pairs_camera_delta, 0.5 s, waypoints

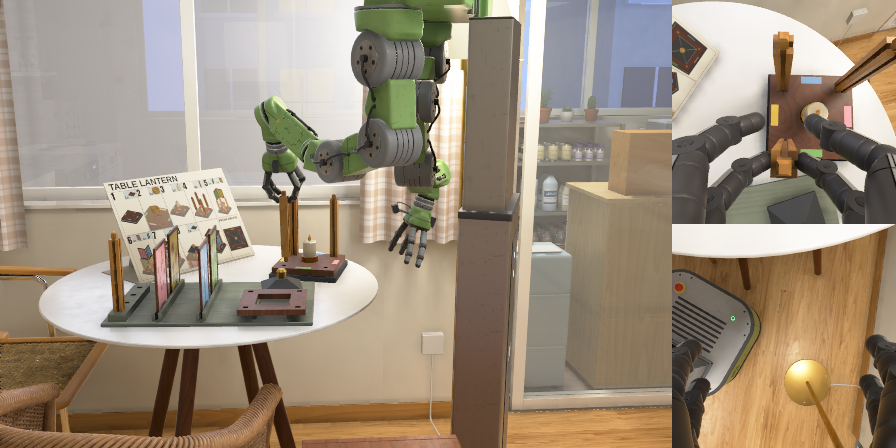R 202 92 2083, -33 93 12, -23 -21 95, 126, tips 18 -74 147, 18 74 147, -18 74 147, -18 -74 147. L -141 -81 1953, 8 79 61, 98 4 -19, 31, tips 18 23 147, 18 -23 147, -18 -16 147, -18 17 146. Base. Camera 1295, 0 -98 -21

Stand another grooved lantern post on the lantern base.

R: position x=+0 y=-1 z=-1 rotation rx=+0.1 ry=+0.1 rz=+0.0 middle middle_x=+0 middle_y=+0 middle_z=+0 ring ring_x=+0 ring_y=+0 ring_z=+0 | L: position x=-3 y=+11 z=+1 rotation rx=+0.0 ry=-0.4 rz=-0.1 grip=-1 thumb thumb_x=+0 thumb_y=+0 thumb_z=+0 index index_x=+0 index_y=+0 index_z=+0 middle middle_x=+0 middle_y=+7 middle_z=-2 ring ring_x=+0 ring_y=-7 ring_z=-3 | base forward=+0 left=+0 turn_left=+0.0
